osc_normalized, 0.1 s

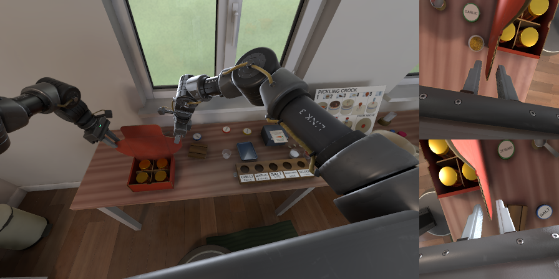R 624 44 202, 3 30 -95, 100 -10 0, 24. L 651 320 202, -3 -31 -95, -100 10 0, 26. Base. Camera 126 -14 762, 63 -12 -77, -19 -98 0

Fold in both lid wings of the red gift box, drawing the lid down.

[-0.001, 0.002, -0.003, 0.000, 0.000, 0.000, 0.61, 0.000, 0.000, 0.000, 0.000, 0.000, 0.000, 0.60, 0.000, 0.000, 0.000]
